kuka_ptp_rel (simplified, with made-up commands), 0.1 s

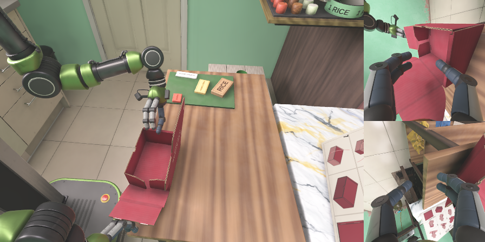R joints -7 -17 111 -19 -74 -72, 449 -162 39, 43 41 -80, -9 91 42, 50, tips 0 -34 146, 12 33 147, -12 33 147. L joints 18 2 97 27 -97 -113, 472 170 114, 0 -90 -43, 25 42 -87, 48, tips 0 32 145, 12 -33 147, -12 -33 147. Torso joints 606. Base. Camera 599 -277 663, -5 66 -75, 100 7 -1

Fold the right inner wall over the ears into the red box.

R: PTP_REL {A1 2.92, A2 0.27, A3 -0.68, A4 5.88, A5 1.49, A6 -4.69}
L: GRIP(82.6)
